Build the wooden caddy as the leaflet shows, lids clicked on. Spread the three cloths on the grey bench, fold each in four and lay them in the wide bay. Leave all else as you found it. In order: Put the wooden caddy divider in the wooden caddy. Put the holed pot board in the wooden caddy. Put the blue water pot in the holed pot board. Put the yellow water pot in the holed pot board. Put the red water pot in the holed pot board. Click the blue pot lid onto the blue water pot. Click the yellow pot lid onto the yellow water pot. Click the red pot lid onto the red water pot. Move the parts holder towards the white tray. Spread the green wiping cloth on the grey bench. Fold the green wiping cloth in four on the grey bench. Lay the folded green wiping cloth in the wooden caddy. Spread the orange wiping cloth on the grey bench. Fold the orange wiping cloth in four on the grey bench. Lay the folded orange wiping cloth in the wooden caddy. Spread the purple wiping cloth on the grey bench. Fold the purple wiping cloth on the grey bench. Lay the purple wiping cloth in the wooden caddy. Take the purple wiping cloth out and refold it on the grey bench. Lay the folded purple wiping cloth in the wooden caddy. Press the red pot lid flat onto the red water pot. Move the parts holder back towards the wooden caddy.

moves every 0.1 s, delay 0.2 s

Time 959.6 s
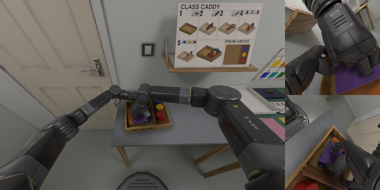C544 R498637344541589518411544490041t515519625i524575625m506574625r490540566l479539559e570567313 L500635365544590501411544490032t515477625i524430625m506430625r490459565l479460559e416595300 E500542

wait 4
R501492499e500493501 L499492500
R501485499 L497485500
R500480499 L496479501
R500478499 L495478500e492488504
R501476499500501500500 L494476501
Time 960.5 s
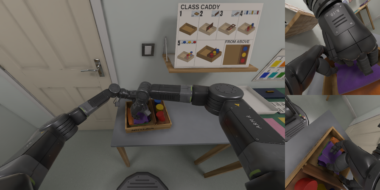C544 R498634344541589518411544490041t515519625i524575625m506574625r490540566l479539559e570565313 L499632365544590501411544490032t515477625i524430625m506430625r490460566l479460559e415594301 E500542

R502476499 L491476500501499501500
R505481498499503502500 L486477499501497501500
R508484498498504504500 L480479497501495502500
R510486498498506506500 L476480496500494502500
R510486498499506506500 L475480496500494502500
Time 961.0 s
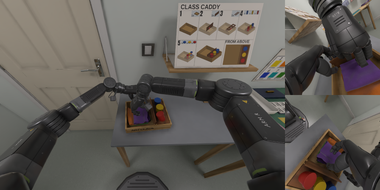C544 R499623343540590516409542492041t515519625i524575625m506574625r490540566l479539559e572560313 L494620366543590503410543488032t515477625i524430625m506429625r490460566l479460559e409588301 E500542

R511486497498506506500 L474479497500493502500
R511486497498506506500 L474478496501493502500e475484490
R512486498498507506500 L473478496501493502500
R512485497498507506500 L473478495500493502500
R513486498498507506500e519495492 L472479493500492502500
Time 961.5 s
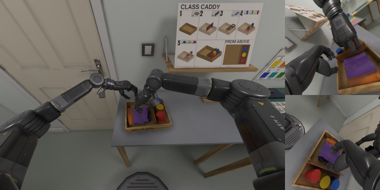C544 R504616342531594510405531501041t515519625i524575625m506574625r490540566l479539559e582559310 L480610364539592509411540477032t515477625i524430625m506429625r490460566l479460559e395582296 E500542

R514488498499508506500 L473480490500490503500
R516492499499510506500 L473483484499488503500
R517495499500511506500 L475485479498487502500
R518497500500511505500 L475487477498486501500
R518496500501512505500 L475486477499486502500
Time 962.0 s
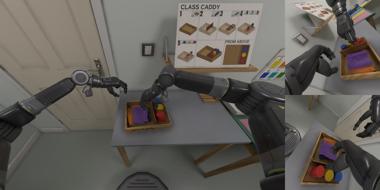C544 R510611341523597504403522514041t515519625i524575625m506574625r490540566l479539559e593558305 L467601361533593515414536464032t515477625i524430625m506429625r490460566l479460559e382574287 E500542

R517496500501512505500 L476487478499486502500
R517496500500511505500 L477487478498486502500
R517497500500511505500 L477488478498486502500
R516497500500510505500 L478488479498487502500
R515497499501510504500 L478488480498488501500
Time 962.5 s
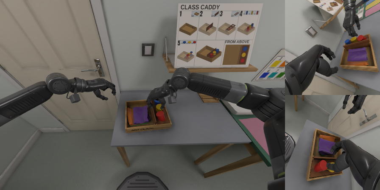C544 R519609342513599501407512535041t515519625i524575625m506574625r490540566l479539559e603559299 L452594349525595520427532440032t515477625i524430625m506429625r490460566l479460559e369566271 E500542

R515497500501510504500 L480488481499489501500
R514497499500509504500 L481489482499489502500
R514497500500508504500 L482490483499489502500
R512497500500508503500 L483491485498490502500
R511498499500508503500 L484492486498491501500
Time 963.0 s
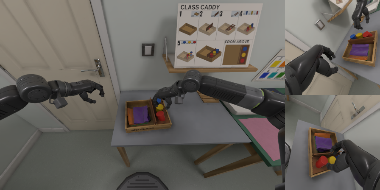C544 R526608342506600500414505551041t515519625i524575625m506574625r490540566l479539559e611560292 L440589340518596523441529425032t515477625i524430625m506429625r490460566l479460559e363559257 E500542

R510498499501507503500 L486492488499492501500
R509498500501505503500 L489493489499494501500
L494495493499496501500
R502499500500501500500
R501500500
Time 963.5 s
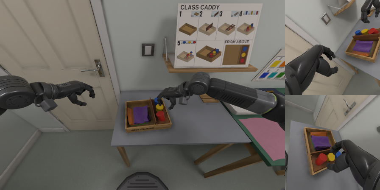C544 R531608342500600500421500561041t515519625i524575625m506574625r490540566l479539559e616561286 L433585333513596523451526417032t515477625i524430625m506429625r490460566l479460559e361555247 E500542

hold
hold
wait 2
L501500500
hold
hold
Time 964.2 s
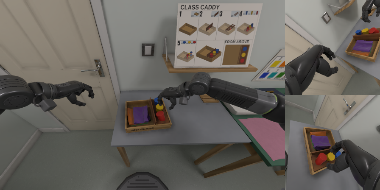C544 R531608342501600500421500561041t515519625i524575625m506574625r490540566l479539559e616561286 L432585333512597523452526416032t515477625i524430625m506429625r490460566l479460559e361555246 E500542

L500499500
hold
Ri500501501m500499500
Rt500493501i499509502m499490495
Rt500482501i496520501m499478479
Rt500474499i493523499m500473461
Rt500477497i494520496m501482458
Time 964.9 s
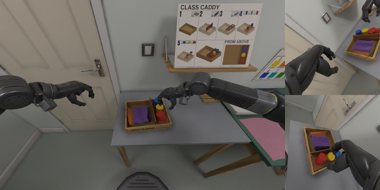C544 R531608342501600500421500561041t515518625i524576626m506573625r490540566l479539559e616561286 L432585333512597523452526416032t515477625i524430625m506429625r490460566l479460559e361555246 E500542

Ri495511497m501494475
Rm500499490
Ri499503499m500500497
hold
hold
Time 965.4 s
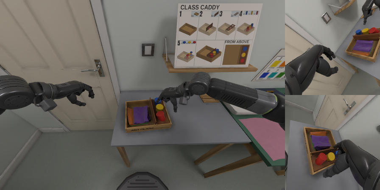C544 R531608342501600500421500561070t515488623i515604624m506544576r490540566l479539559e616561286 L432585333512597523452526416032t515477625i524430625m506429625r490460566l479460559e361555246 E500542

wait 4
R500499500498500499500e497495504
R499500501497500497500
R499501502496500494500
R498503502495500493500
R498505502494500493500
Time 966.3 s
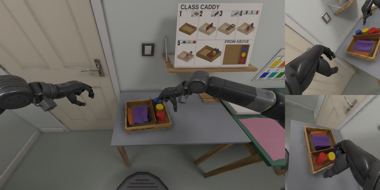C544 R531608343503600497421504561072t515488623i515605624m506544575r490540566l479539559e615559287 L432585333512597523452526416032t515477625i524430625m506429625r490460566l479461559e360555246 E500542

R498506501494500493500
R499508501494500492500
R499509501494500492500
R499510501494500492500
R499511500494500493500
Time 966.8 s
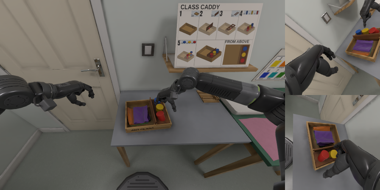C544 R531611343517598487423521560072t515488623i515605624m506544575r490540566l479539559e609558294 L432585333512597523452526416032t515477625i524430625m506429625r490460566l479460559e361555246 E500542

R500514499496500494500
R500516499497500496500
R501515499
R501512499
R501506499
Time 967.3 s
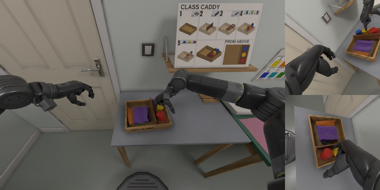C544 R530617343526594479425534558072t515488623i515605624m506544575r490540566l479539559e603559299 L432585333512597523452526416032t515477625i524430625m506429625r490460566l479460559e361555246 E500542

R501502499
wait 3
R501500500
R501502500
R500504500
R500505499
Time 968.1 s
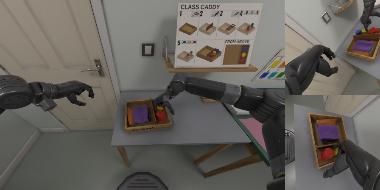C544 R530621343527594479426534557072t515488623i515605624m506544575r490540566l479539559e602561299 L432585333512597523452526416032t515477625i524430625m506429625r490460566l479460559e361555246 E500542

R501505499
R501505499
R501505500
R501505499500500499500
R501505499
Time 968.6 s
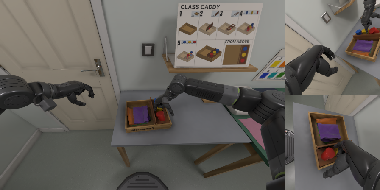C544 R530624343527594479426534557072t515488623i515605624m506544575r490540566l479539559e602562299 L432585333512597523452526416032t515477625i524430625m506429625r490460566l479460559e361555246 E500542

R501505499
R501504499
R501502499
hold
hold
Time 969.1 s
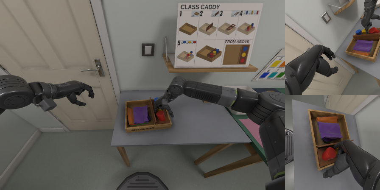C544 R531626343527594479426535557072t515488623i515605624m506544575r490540566l479539559e602563299 L432585333512597523452526416032t515477625i524430625m506429625r490460566l479460559e361555246 E500542

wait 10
R501499499
R502499498
R502499497
R503499496501500500500
R503499496
R503499496
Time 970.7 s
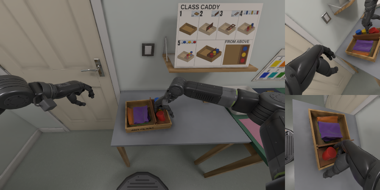C544 R531627342527594479426535557072t515488623i515605624m506544575r490540566l479539559e602563299 L432585333512597523452526416032t515477625i524430625m506429625r490460566l479460559e361555246 E500542

R503499496500500501500e503496498
R503498496
R503498497
R503499497
R504499497
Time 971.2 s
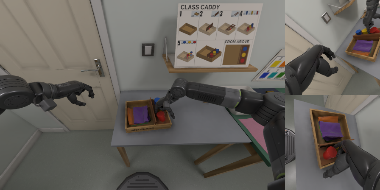C544 R532627341527594480426534558072t515488623i515606624m506544575r490540566l479539559e604562298 L432585333512597523452526416032t515477625i524430625m506429625r490460566l479460559e361555246 E500542

R504498496
R504498496
R504498497
R504498498
R503498498
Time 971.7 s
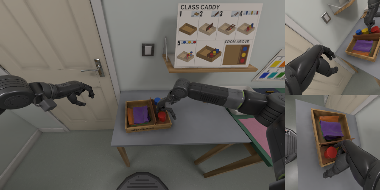C544 R533626339527594480426534558072t515488623i515606624m506544575r490540566l479539559e606562297 L432585333512597523452526416032t515477625i524430625m506429625r490460566l479460559e361555246 E500542

R502498498
R502498498
hold
hold
hold
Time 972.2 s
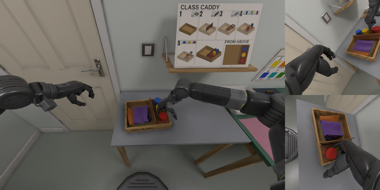C544 R534626338527594480426534558072t515488623i515606624m506544575r490540566l479539559e607562296 L432585333512597523452526416032t515477625i524430625m506429625r490460566l479460559e361555246 E500542

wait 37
R500493499
R500485500
R500478500
R500476500500501500500
R502478501503505502500
R505481503505510505500
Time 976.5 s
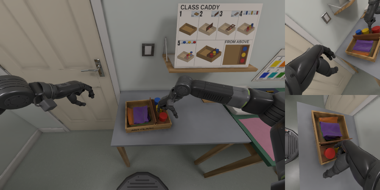C544 R534621338527594480426534558072t515488623i515606624m506544575r490540566l479539559e607560296 L432585333512597523452526416032t515477625i524430625m506429625r490460566l479460559e361555246 E500542

R509483503506512506500
R511485504506513506500
R512486505507513506500
R513488506507513506500
R513490506506512506500
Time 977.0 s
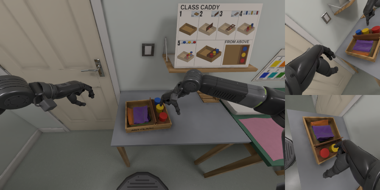C544 R536612340518597483432525569072t515488623i515606624m506544575r490540566l479539559e612557291 L432585333512597523452526416032t515477625i524430625m506429625r490460566l479461559e361555246 E500542

R513492506506513505500
R513493506505514504500
R513494506505514503500e508496490
R513494505504514502500
R513495505503515501500
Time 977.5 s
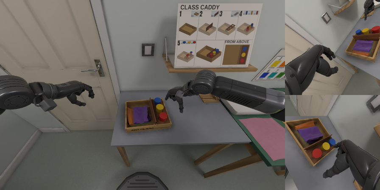C544 R543606344505600493452509587072t515488623i515605624m506544575r490540566l479539559e619557283 L432585333512597523452526416032t515477625i524430625m506429625r490460566l479460559e360555246 E500542

R514495506503515501500
R514497505503514501500
R512498504503512501500
R508499503502509500500
R504499501
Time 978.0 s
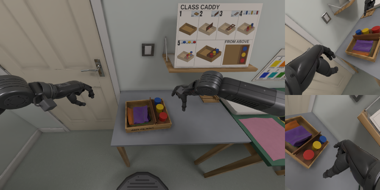C544 R549604347500600498475502597072t515488623i515605624m506544575r490540566l479539559e621556280 L432585333512597523452526416032t515477625i524430625m506429625r490460566l479460559e361555246 E500542

R501499500
R500499500500500500500
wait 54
Ri501500500m500500501
Ri503500500m499502515
Ri506501500m499515536
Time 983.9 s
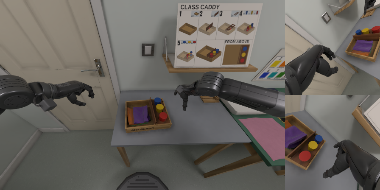C544 R551604348500600500483500599072t515488623i515605624m506544575r490540566l479539559e621556280 L432585333512597523452526416032t515477625i524430625m506429625r490460566l479461559e360555246 E500542

Ri507503499m500547545
Rm501557531
Rm501539512
Rm501520501
Ri501504499
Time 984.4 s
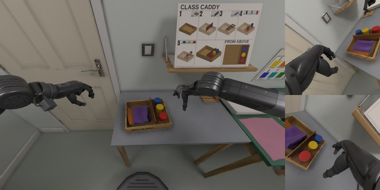C544 R551604348500600500483500599091t515488623i522602625m506586624r490540566l479539559e621556280 L432585333512597523452526416032t515477625i524430625m506429625r490460566l479460559e360555246 E500542

hold
B500498500
B501491500
B502479500
B502467500
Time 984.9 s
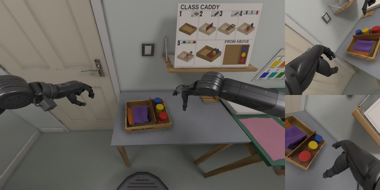C544 R551604348500600500483500599096t515488623i524605625m507606626r490540566l479539559e622556280 L432585333512597523452526416032t515477625i524430625m506429625r490460566l479460559e361555246 E500542

B503455500
B504446500
B505439500
R501500500 B505437500
B505436500
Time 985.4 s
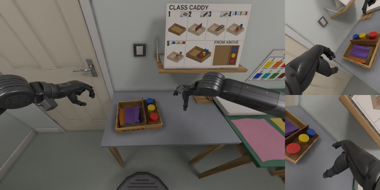C544 R552604348500600500483500599096t515488623i524605624m507606626r490540566l479539559e626556279 L434585333513597523452526416032t515477625i524430625m506429625r490460566l479461559e365555248 E500542

B505438499
B504442499
B504449500
B503459500
B502470500
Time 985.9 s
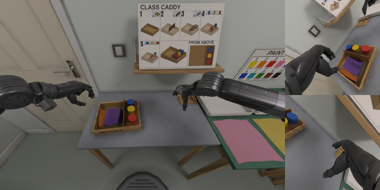C544 R551604348500600500483500599096t515488623i524605624m507606626r490540566l479539559e621556279 L432585333512597523452526416032t515477625i524430625m506429625r490460566l479461559e360555246 E500542

B501482500
hold
hold
hold
hold
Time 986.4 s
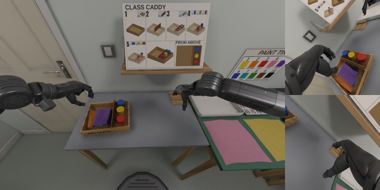C544 R550604348500600500483500599096t515488623i524605624m507606626r490540566l479539559e620556280 L431585333512597523452526416032t515477625i524430625m506429625r490460566l479461559e359555246 E500542

hold
hold
hold
hold
hold
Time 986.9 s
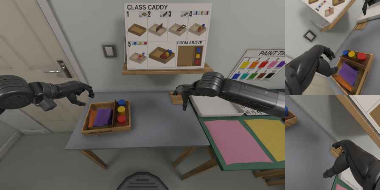C544 R551604348500600500483500599096t515488623i524605624m507606626r490540566l479539559e621556279 L432585333512597523452526416032t515477625i524430625m506429625r490460566l479460559e360555246 E500542

hold
R500503500e500510500 L501503500e500504501
R501510500e500525501 L501510500e500512501
R501519500e499538502 L501518500e500521502
R501525500499500500500e499544503 L500524501e500525501
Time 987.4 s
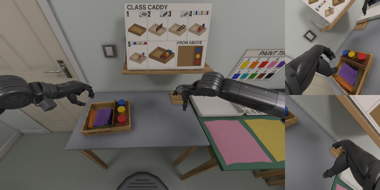C544 R551604348500600500483500599096t515488623i524605624m507606626r490540566l479539559e622557279 L432585333512597523452526416032t515477625i524430625m506429625r490460566l479461559e361555247 E500542

R500528501e499545503 L500528501499500500500e499525501
R500528500e499542503 L500527500e499524501
R500525500e499538503 L501524500e499523501
R500521500e500534503 L501521500e499520500
R500520500e499533504 L500520500e499518500
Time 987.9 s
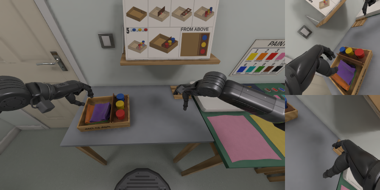C546 R551605343500600499483501599096t515488623i524605624m507606626r490540566l479539559e621567276 L432586329512597522452525416032t515477625i524430625m506429625r490460566l479460559e360555242 E500542

R501519500e500533504 L500519499e499518499
R501520499e499536504 L500520499e499518499
R501518499e499536505 L501518499e499516499
R500511499501500500500e498533506 L501511499501500500500e500513499
Re497522505 L501503498
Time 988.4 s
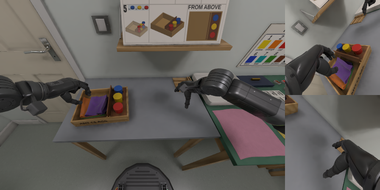C549 R551603337500600499483501599096t515488623i524605624m507606626r490540566l479539559e621572271 L432585322512597522452525416032t515477625i524430625m506429625r490460566l479460559e360552236 E500542

R500499499
R500497499
hold
hold
hold
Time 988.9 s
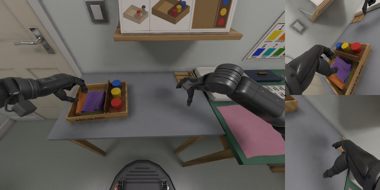C551 R551599333500600500483500599096t515488623i524605624m507606626r490540566l479539559e620574269 L432580318512597523452526416032t515477625i524430625m506429625r490460566l479460559e360548232 E500542

hold
hold
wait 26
R504501505t500505502i500498501m500499500
R507504511501501500500i500495501m500495500
R511506518501502500500
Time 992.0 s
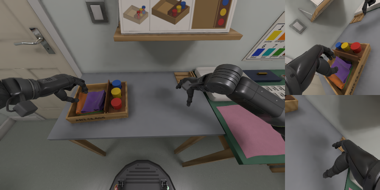C551 R551600333500600500483500599096t515488623i524605625m507606626r490540566l479539559e620574269 L432581319512597523452526416032t515477625i524430625m506429625r490460566l479460559e360549232 E500542

R513507523501503500500i500499500m500501500
R515507525502503500500t500506501i500499500m500499500
R515507525502503501500t500501500i500499500m500498500
R514507525502503501500t500502500i500498500
R514506526502502500500t500497499i500501500
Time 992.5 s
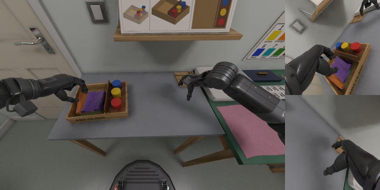C551 R557603344500600502487498599090t515496625i524600626m507602625r490540566l479539559e619576270 L432581319512597523452526416032t515477625i524430625m506429625r490460566l479461559e360549232 E500542

R514506526502502500500
R514505526502503500500
R513505526501503500500
R513504526501502500500
R514503526500502500500
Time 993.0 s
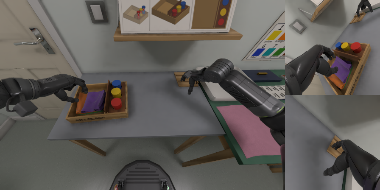C551 R565607358500600504492496600092t515493624i524601626m506600626r490540566l479539559e617577272 L432581319512597523452526416032t515477625i524430625m506429625r490460566l479460559e360549232 E500542

R514502526499502500500
R514502527499502500500
R514502527499502500500
R513503527499502500500
R512503527499502499500
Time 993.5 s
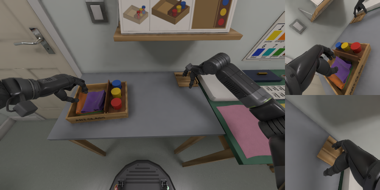C551 R572609372499600502495498600092t515493624i524601626m506600626r490540566l479539559e612578278 L432581319512597523452526416032t515477625i524430625m506429625r490460566l479460559e360549232 E500542

R510504527499502499500
R508504527
R505507517500501500500
R503509506
hold
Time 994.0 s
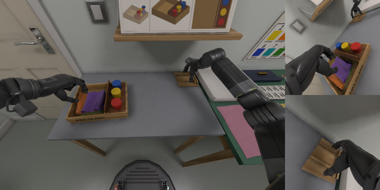C551 R577612386500600499498501600092t515493624i524601626m506600626r490540566l479539559e603576288 L432581318512597523452526416032t515477625i524430625m506429625r490460566l479460559e360548232 E500542

R501502499
hold
hold
hold
hold
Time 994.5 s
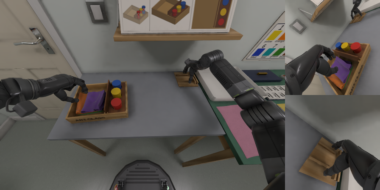C551 R578614387500600499498501600092t515493624i524601626m506600626r490540566l479539559e602577288 L432581318512597523452526416032t515477625i524430625m506429625r490460566l479460559e360548231 E500542

R500499499
R500500499
R500501499501500500500
R500501499
R500501499
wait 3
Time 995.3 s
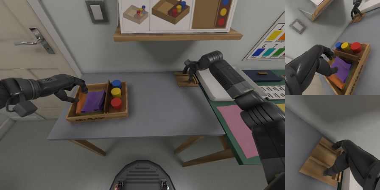C551 R577615387500600500498500600092t515493624i524601626m506600626r490540566l479539559e602578288 L432581318512597523452526416032t515477625i524430625m506429625r490460566l479460559e360548231 E500542

Rt500506500i500495500m500496500
hold
Rt500505500m500496500
Rt500505500i500496500m500495500
Rt500506500i500496500
Ri500496500m500495500
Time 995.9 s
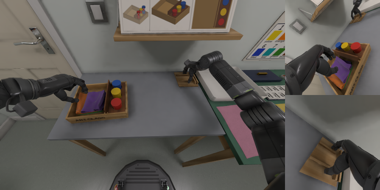C551 R577615387500600500498500600082t515499624i523596626m506597626r490540566l479539559e602578288 L432581318512597523452526416032t515477625i524430625m506429625r490460566l479460559e360548232 E500542

Rt499500500i500496500m500495500
Rt500499500i500496500m500495500
Rt500504500i501500500m500499500
Rt501514500i500498500m500497499r500500498l500500499
Rt501522499i499494500m500494499r500500497l501500497
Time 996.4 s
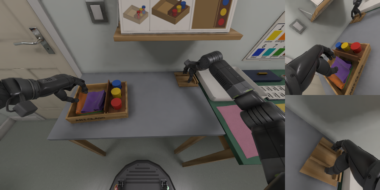C551 R577615387500600500498500600072t515502624i524589626m506589626r490540566l479539559e602578288 L432581318512597523452526416032t515477625i524430625m506429625r490460566l479461559e360548231 E500542

Rt501522499i499491500m500490499r500500497
Rt501521498i499488500m500488499r500500497l501501497
Rr500500497
Rr500500497l500500498
Rr500501497l500500498
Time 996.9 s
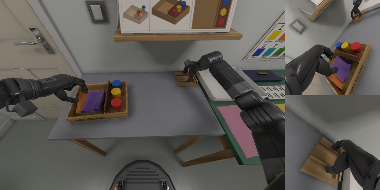C551 R577615387500600500498500600069t515507624i523590625m506590625r490540562l479540556e602578288 L432581318512597523452526416032t515477625i524430625m506429625r490460566l479460559e360548231 E500542

hold
R500498499t501521499r500501498l500501498
R500496499
R500495498e502495500
R500493498t501522498r500501498l500501498
R500492498
